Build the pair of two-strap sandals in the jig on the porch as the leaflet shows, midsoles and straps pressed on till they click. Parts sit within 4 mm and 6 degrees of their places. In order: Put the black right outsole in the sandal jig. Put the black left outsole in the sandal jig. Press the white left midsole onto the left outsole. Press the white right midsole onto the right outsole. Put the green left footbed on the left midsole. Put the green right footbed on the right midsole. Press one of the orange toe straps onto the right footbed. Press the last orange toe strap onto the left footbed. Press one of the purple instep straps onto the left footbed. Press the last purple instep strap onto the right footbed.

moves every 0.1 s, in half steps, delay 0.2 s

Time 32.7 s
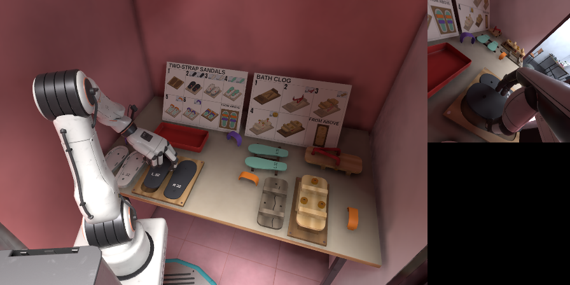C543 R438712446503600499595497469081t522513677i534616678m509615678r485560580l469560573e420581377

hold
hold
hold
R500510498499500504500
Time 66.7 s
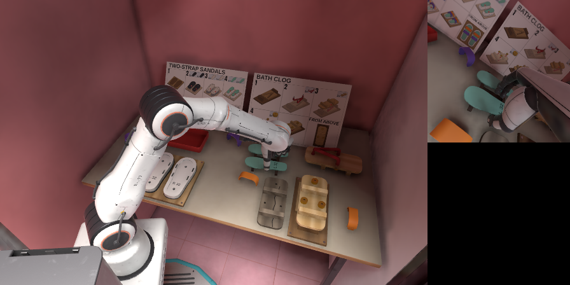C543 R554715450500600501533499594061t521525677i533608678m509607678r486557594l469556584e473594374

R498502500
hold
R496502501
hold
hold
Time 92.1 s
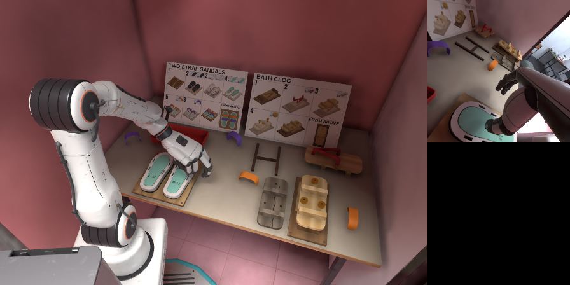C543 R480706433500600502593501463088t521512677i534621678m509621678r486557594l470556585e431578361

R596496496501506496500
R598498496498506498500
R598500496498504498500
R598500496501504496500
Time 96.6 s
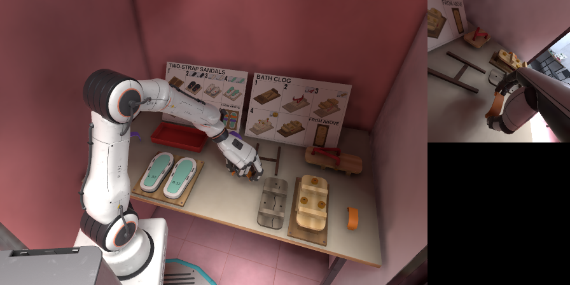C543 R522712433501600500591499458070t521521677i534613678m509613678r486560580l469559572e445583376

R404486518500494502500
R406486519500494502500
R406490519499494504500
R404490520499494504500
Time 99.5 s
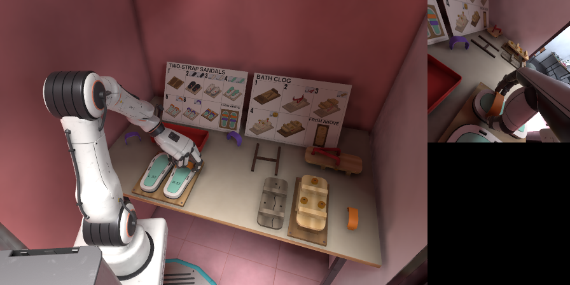C543 R465712445500600500595500469071t520521677i534613678m509613678r485560580l469559572e428580373

R500532498
hold
hold
R499520496
R499510496
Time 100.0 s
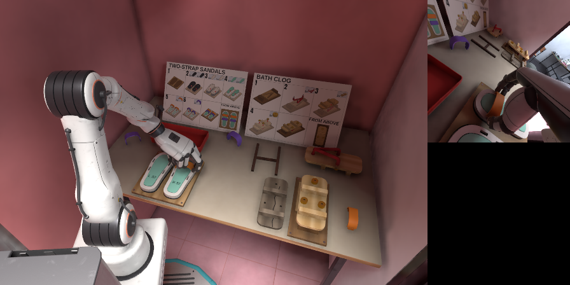C543 R465713445500600500595500469071t519520677i533613678m509613677r485560580l469559572e428580374

R498502498
R500496498
hold
hold
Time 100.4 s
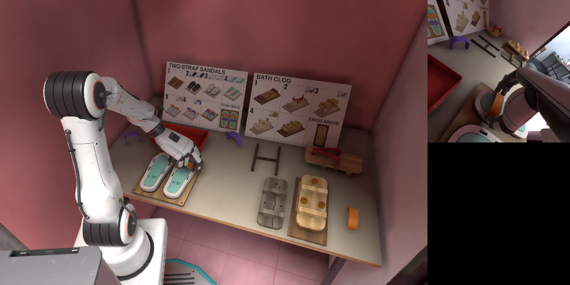C543 R465712445499600500595501469070t520521677i534613678m509613678r485560580l469559572e428580373

hold
R500502500t502523497i499489499m499489498
R500504500t500501500i500500501m500499500
Rt500499500i500501500m500501500
Rt500499500i500502500m500502500
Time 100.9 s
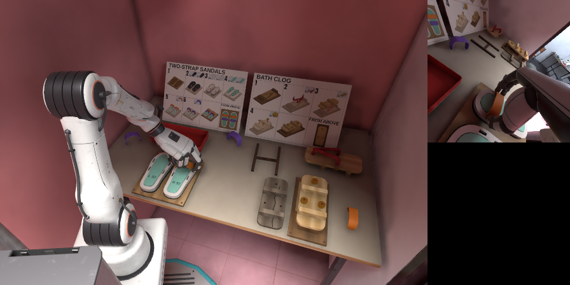C543 R465712445500600500595500469071t520521677i534613678m509613678r485560580l469559572e428580373

R498502500t500499500m500502500
Rt500498500i500503500m500502500
Rt501491500i500507500m500508500r500500504l501498504
Rt501492500i500508500r500498505l500498505
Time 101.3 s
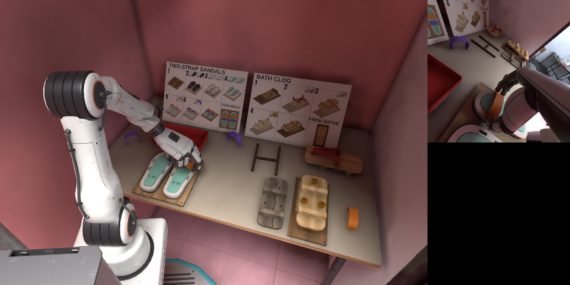C543 R464712445500600500595500469076t520518677i534615678m509616678r485560580l469559572e428580373

Rt501495500i500504500m500505500r501496506l501497508
Rm500500499r500498507l500499505
Rt500501500i500499500m500499500l500500504
Rr500501505l501500502
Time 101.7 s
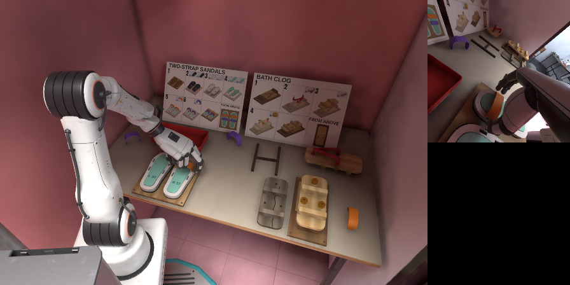C543 R464712445500600500595500469091t521510677i534622678m509623678r486557586l469556579e428580373

Rr500500503l501500502
Rr500500503l501500502
R498498500r500500503l500500502
R498478500r500500502
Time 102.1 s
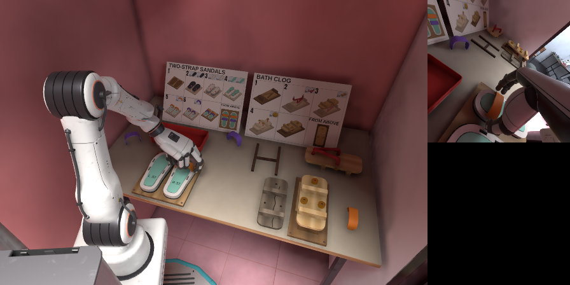C543 R464712445500600500595500469089t521511677i534622678m509622678r486557592l470556582e428580373

R505458497l501499501
R530450488500492502500l501499501
R558458478500484502500
R582472468500478500500
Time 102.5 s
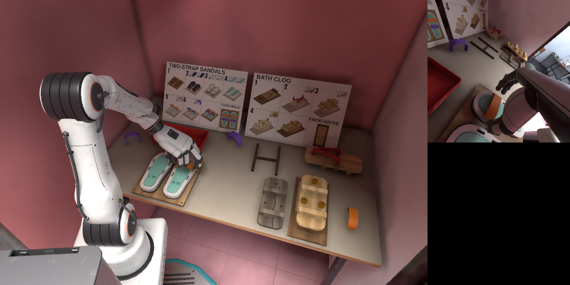C543 R465706444500600500595500470089t521511677i534622678m509622678r486557594l470556584e428578366

R595484459500472498500
R601490458500470498500
R601492458500472498500
R601494458501472496500
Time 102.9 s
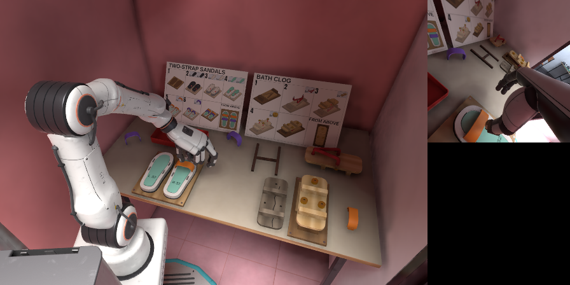C543 R484700437498600500599502489089t521511677i534622678m509622678r486557594l470555584e429577353

R605494457501470496500
R601496458501472496500
R599496458501474494500
R593496461501474494500
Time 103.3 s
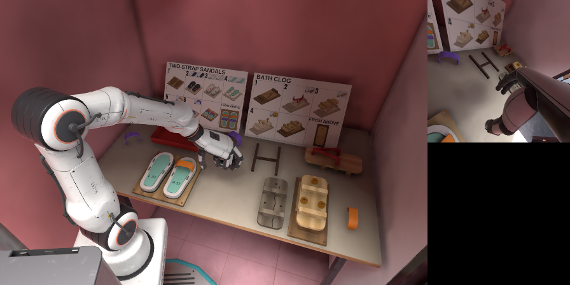C543 R507698428497600499599503512089t521511677i534622678m509622678r486557594l470555584e427576349

R590496463501474496500
R578496467503480496500
R569496472503484496500
R560496475501484496500
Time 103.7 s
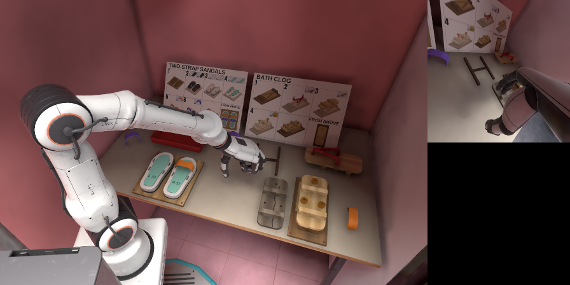C543 R526697420498600499595502532089t521511677i534622678m509622678r486557594l470555584e431577351

R558498474501484496500
R556498476500486498500
R556500478500486498500
R556500478501486496500
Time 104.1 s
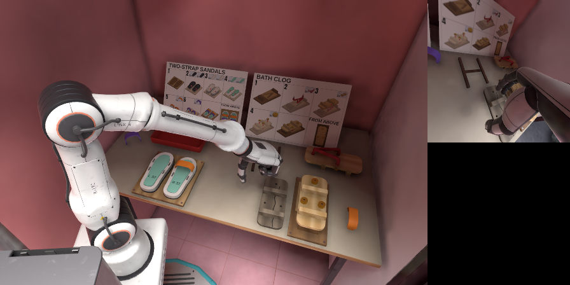C543 R540696414499600500590501543089t521511677i534622678m509622678r486557594l470555584e437577354

R558500476500484498500
R556500476500484498500
R565500473500482498500
R580500467500476498500
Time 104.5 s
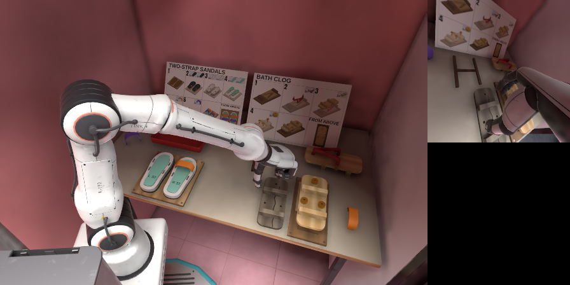C543 R552696410499600499584501554089t521511677i534622678m509622678r486557594l470555584e446579355

R595500461502474498500
R601500458502472498500
R601500460500472498500
R603502459500470498500
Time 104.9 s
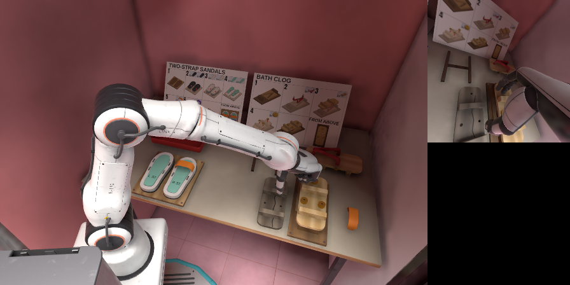C543 R571695402500600500573500568089t521511677i534622678m509622678r486557594l470555584e463584356

R601504458502472498500
R597506460502474498500
R592506463500474498500
R579510469500478498500
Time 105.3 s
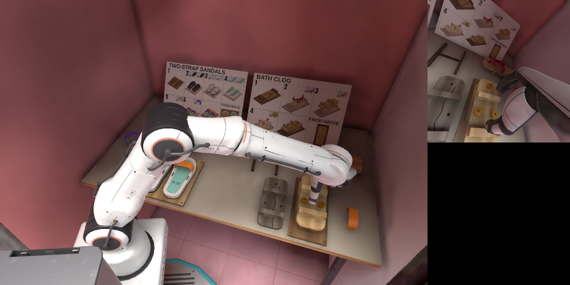C543 R593695393500600500556500583089t521511677i534622678m509622678r486557594l470555584e485598353

R569514474500482498500
R564518475500484498500
R558530476500486498500
R547546481502488498500
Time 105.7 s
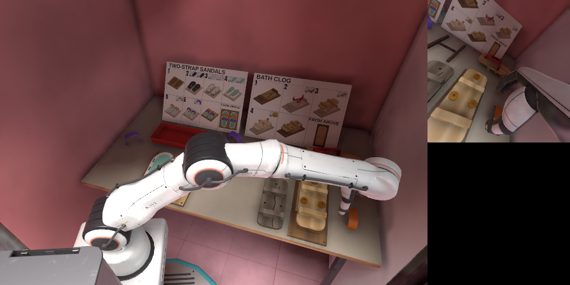C543 R610697386500600500541500591089t521511677i534622678m509622678r486557594l470555584e502617350

R528548488500492498500
R511538496
R502518502500500498500
hold
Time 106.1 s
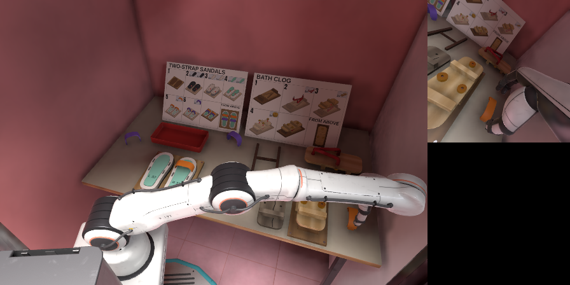C543 R619706382500600500533500595089t521511677i534622678m509622678r486557594l470555584e510633349

hold
R498500502
hold
R498504502
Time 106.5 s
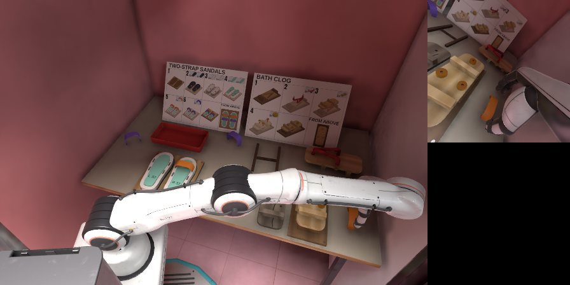C543 R619708382500600500533500594089t521511677i534622678m509622678r486557594l470555584e510633349

R498516500
R496532499
R496540499
R498538502
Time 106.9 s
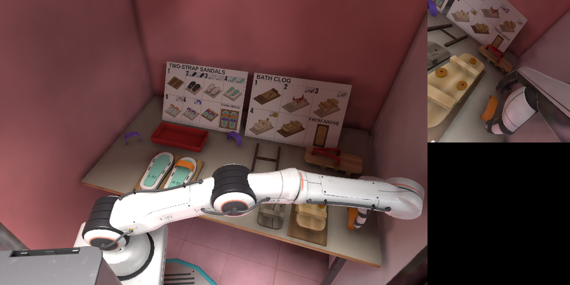C543 R619709383501600500533500594089t521511677i534622678m509622678r486557594l470555584e510633349

R498530502
R498522500
R500512500
hold
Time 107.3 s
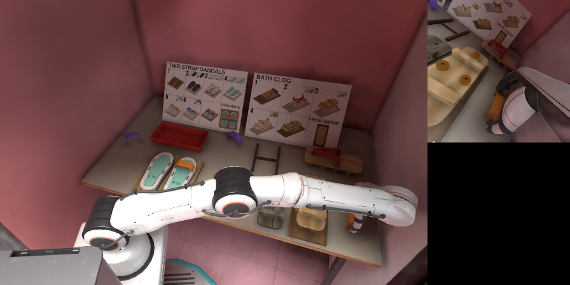C543 R619717383500600500533500594089t521511677i534622678m509622678r486557594l470555584e511635349

R498500500
hold
Rt500501500i500499500m500498500
Rt500507500i500493500m500492500
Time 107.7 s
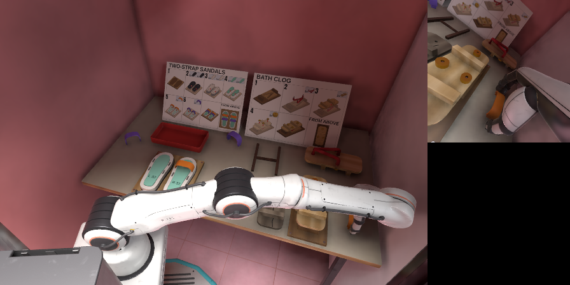C543 R619718383501600500533500594089t521511677i534622678m509622678r486557594l470555584e511635349

Rt500511500i500489500m500488500
Rt500511500i500489500m500488500
Rt500503500i500489500m500499500
Rt501513499i499496499m499495498r500500498l500500499
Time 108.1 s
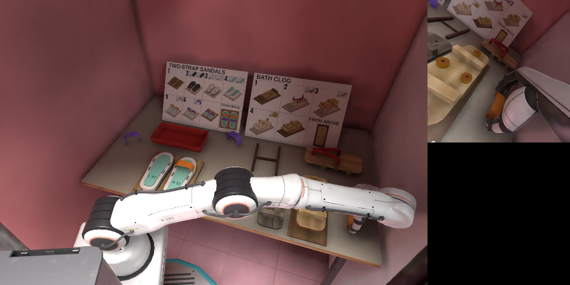C543 R619718383501600500533499594075t521517677i534614678m509613678r486557594l470555584e511635349

Rt502530495i498489498m499488496r500500496l500500496
Rt504545490i498483496m499480494r500500496l501501496
Rt503542491i498481497r500500496l501501496
Rt503544490i498477496m500477494r500500496l501501496
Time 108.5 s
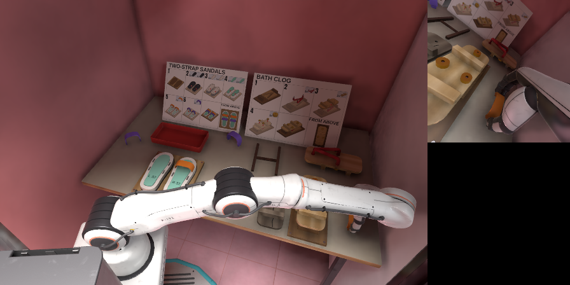C543 R619718383501600500533500594072t521519677i533613678m509612678r486557591l470555582e511635349

Rr500500496
Rr500501496l500501497
Rr500501496l500501497
hold
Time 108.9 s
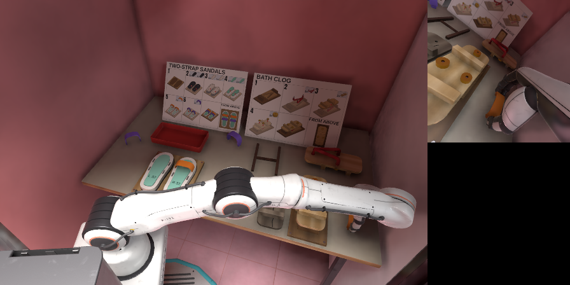C543 R619718383501600500533500594072t522520677i533613678m509612678r486557587l470557578e511635349

Rr499501496l500501497
hold
hold
Rt502544490r500502498l500501499
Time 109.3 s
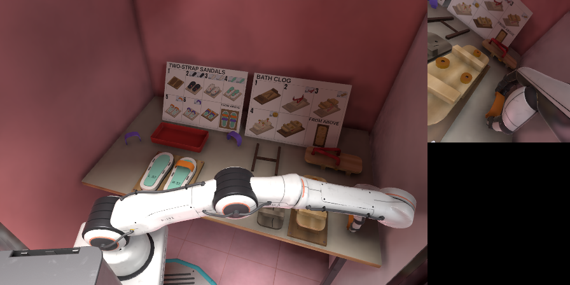C543 R619718383501600500533500594071t522520677i533613678m509612678r486558582l469558574e511635349

hold
hold
R498490500i499477497r499502499
R496478499
R496458501
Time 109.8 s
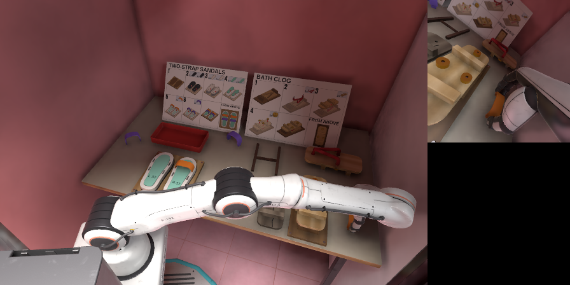C543 R619718383501600500533500594071t521520677i534613678m509612678r486560580l469559573e511635349

R493442503
R478422509500496500500
R457414518500488500500
R433428527500482500500
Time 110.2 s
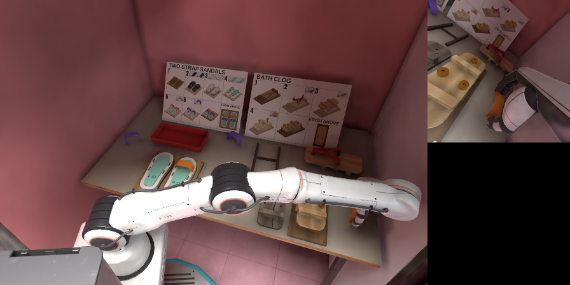C543 R617705383501600501532499595071t520519677i534612678m509612678r485561579l469559572e508628349

R414450534500478502500
R401468538500474502500
R395478541499472504500
R395486541499472504500
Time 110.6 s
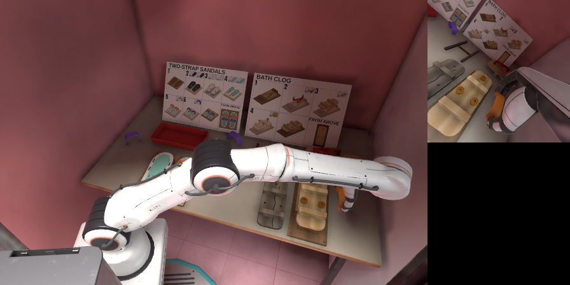C543 R603693389502600501519499598071t520519677i534612678m510612678r485561579l469559572e500614351

R395492541499472504500t505544490
R395496541499472504500
R397498539499472504500
R397500539499472504500
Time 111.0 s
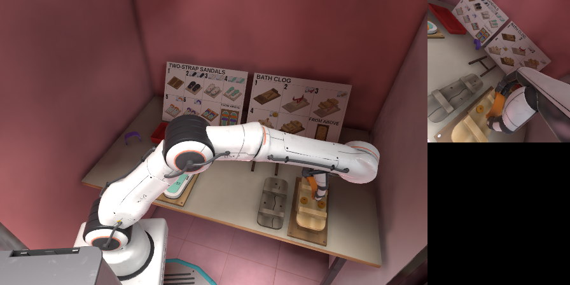C543 R577690399502600500495500600071t521519677i534612678m510612678r485561579l469559572e484597355

R397502541501472504500
R395502541501474504500
R393504541499474504500
R395504541499472504500
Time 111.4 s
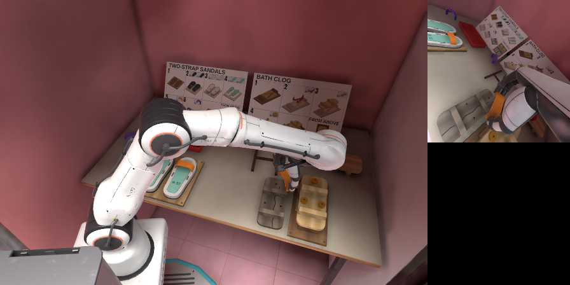C543 R555690408502600501475500597071t521519677i534612678m510612678r485561579l469559572e472589358

R397506541499472504500
R393506541499472504500
R395508539499474504500
R395508541501474504500
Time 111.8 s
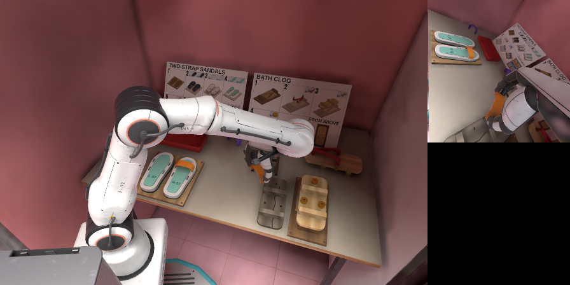C543 R532690417502600500456501590071t521519677i534612678m510612678r485561579l469559572e461584360

R397508539501474504500
R393510541499472504500
R397510539500472502500
R395510539502474502500
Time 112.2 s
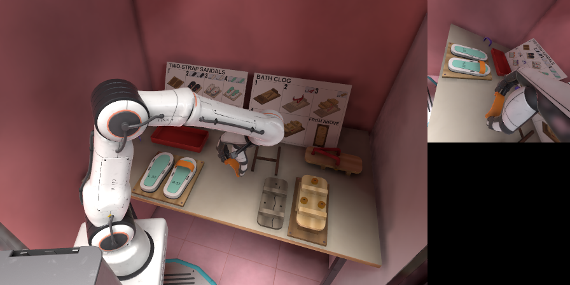C543 R510692426501600500439501579071t521519677i534612678m510612678r485561579l469559572e452581361

R397510537501474504500
R397512539501474504500
R397512541502474502500
R397512539502474502500
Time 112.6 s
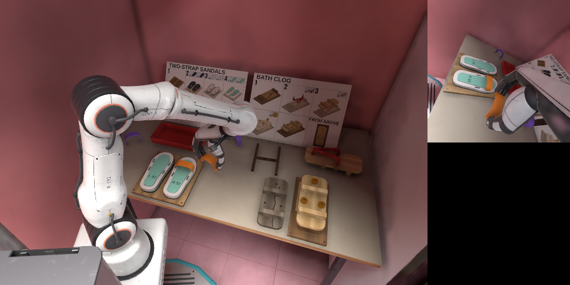C543 R490693434501600500426501567071t521519677i534612678m510612678r485561579l469559572e446579362

R397512539502474502500
R397514539502476502500
R399516540501476504500
R397520539501474504500
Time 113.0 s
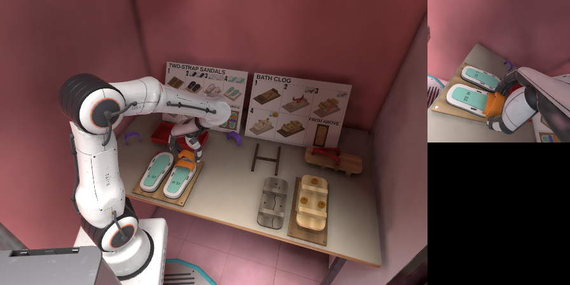C543 R467696443501600500414501551071t521519677i534612678m510612678r485561579l469559572e441579363

R402524536502476502500
R414528532502480502500
R434534525501484504500
R461536515503490505500
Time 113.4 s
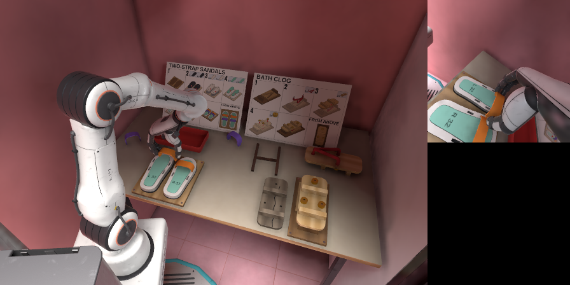C543 R444701452501600499406501533071t521519677i534612678m510612678r485561579l469559572e438580370

R483534506504496503500
R496520501
hold
hold
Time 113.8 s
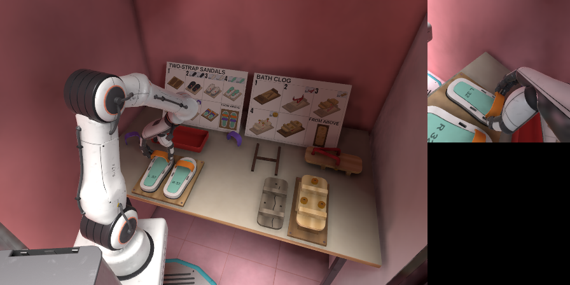C543 R438707454500600500404500528071t521519677i534612678m510612678r485561579l469559572e438581374

hold
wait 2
R502502498
hold
hold
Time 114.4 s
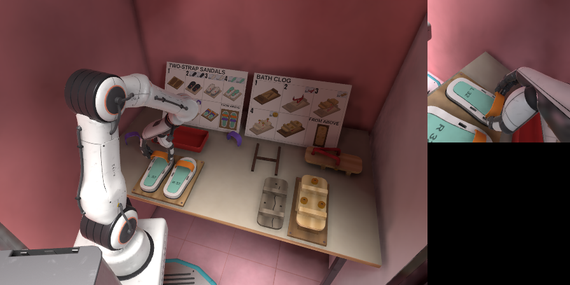C543 R438707454500600501404500528071t521519677i534612678m510612678r485561579l469559572e439581374

hold
R500510502498502500500
R498516502
R498518502500502498500
R500518500
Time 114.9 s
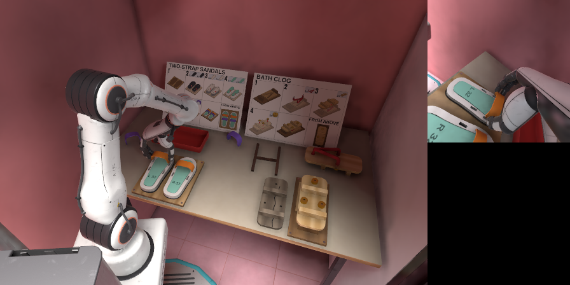C543 R438709454500600500404500529071t521519677i534612678m510612678r485561579l469559572e439582375

R500520498500500500500
R500522498
R500522500
R500524500
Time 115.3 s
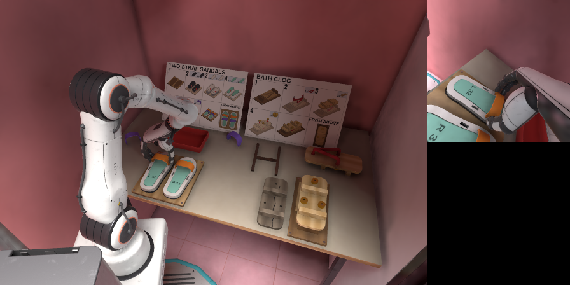C543 R438712454500600500405500530071t521519677i534612678m510612678r485561579l469559572e440582377

R500528500
R500532498
R502532498
R502530498
